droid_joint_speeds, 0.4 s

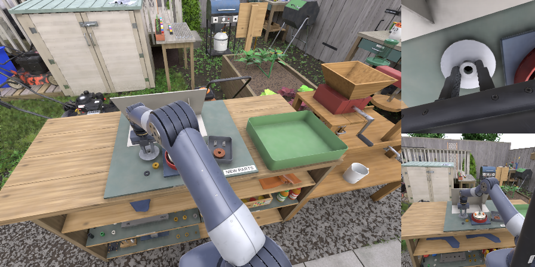R joints -25 61 50 0 69 25, 611 261 42, 0 0 -100, -1 -100 0, 29. Torso joints 531. Base. Camera 22 137 690, 70 -16 -70, -22 -98 0

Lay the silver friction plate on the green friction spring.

[0.11, -0.41, 0.25, 0.00, 0.16, -0.11, 1.00, 0.000, 0.000, 0.000, 0.000]
